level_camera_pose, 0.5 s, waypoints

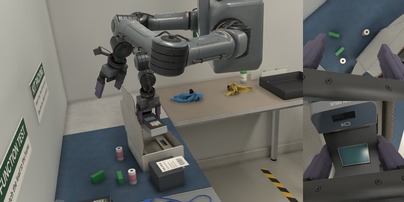R -72 624 1366, -5 99 13, 92 0 38, 78. L -208 406 1194, -39 87 32, 64 0 77, 94. Base. Camera 797, -4 37 93, 100 10 0
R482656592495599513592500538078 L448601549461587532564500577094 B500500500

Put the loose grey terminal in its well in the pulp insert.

R483681588495599513594500533068 L448601549461586532564500577094
